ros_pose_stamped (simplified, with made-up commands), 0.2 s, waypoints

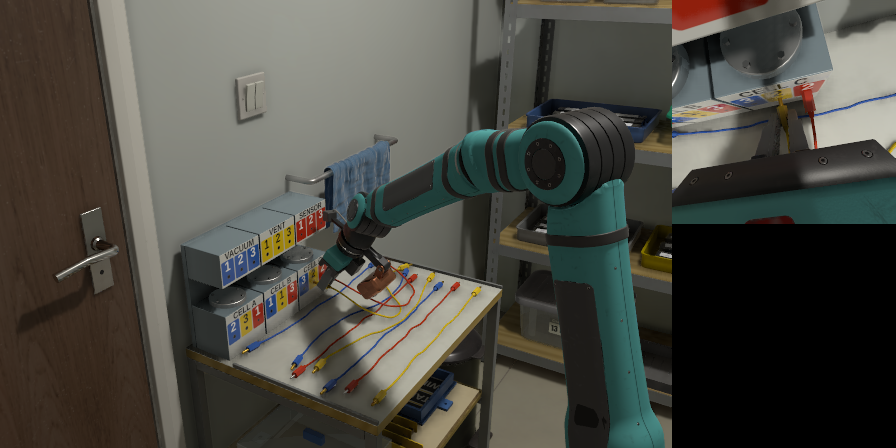R 821 -29 56, 51 17 -84, 32 -95 0, 12. Base. Camera -284 763 769, 74 -55 -39, -61 -79 -2
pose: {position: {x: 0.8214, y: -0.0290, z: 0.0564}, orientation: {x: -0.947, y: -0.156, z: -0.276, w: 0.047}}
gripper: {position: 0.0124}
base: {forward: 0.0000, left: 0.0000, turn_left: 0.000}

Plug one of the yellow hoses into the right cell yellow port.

pose: {position: {x: 0.8234, y: -0.0272, z: 0.0563}, orientation: {x: -0.946, y: -0.158, z: -0.278, w: 0.048}}
gripper: {position: 0.0000}
base: {forward: 0.0000, left: 0.0001, turn_left: 0.000}
